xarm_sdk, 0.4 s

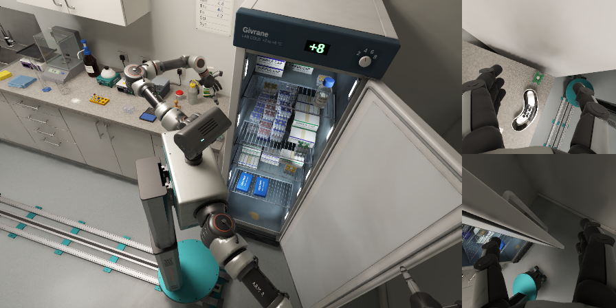R 628 -641 399, 65 37 -66, 17 -92 -35, 126, tips 0 -76 145, 23 74 147, 0 74 147, -23 74 147. L 337 593 356, 47 -16 -87, -31 -95 0, 118, tips 0 68 145, 23 -67 147, 0 -67 146, -23 -67 146. Base. Camera -91 -614 1242, 29 61 -74, 94 -33 9
right.set_servo_cartesian([627.8, -641.0, 399.1, -152.5, -41.6, -8.7])
right.set_gripper_position(850)
right.move_thumb(0.0, -76.1, 144.6)
right.move_index(23.0, 73.9, 146.6)
right.move_middle(0.0, 74.3, 146.8)
right.move_ring(-23.0, 74.2, 146.7)
left.set_servo_cartesian([337.1, 593.2, 355.6, -180.0, -29.9, -18.2])
left.set_gripper_position(793)
left.move_thumb(0.0, 68.3, 144.8)
left.move_index(23.0, -67.4, 146.8)
left.move_middle(0.0, -67.0, 146.4)
left.move_ring(-23.0, -67.3, 146.5)
base.move(0.0, 0.0, 0.0)

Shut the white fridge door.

right.set_servo_cartesian([685.2, -698.9, 420.0, -137.4, -51.3, -26.4])
right.move_index(23.0, 73.8, 146.7)
right.move_middle(0.0, 74.2, 146.9)
right.move_ring(-23.0, 74.1, 146.8)
left.set_servo_cartesian([337.3, 593.2, 355.5, -180.0, -29.9, -18.2])
left.set_gripper_position(794)
left.move_thumb(0.0, 68.5, 144.7)
left.move_index(23.0, -67.3, 146.9)
left.move_middle(0.0, -66.7, 146.3)
left.move_ring(-23.0, -67.4, 146.1)
base.move(-0.1, 0.1, 0.0)
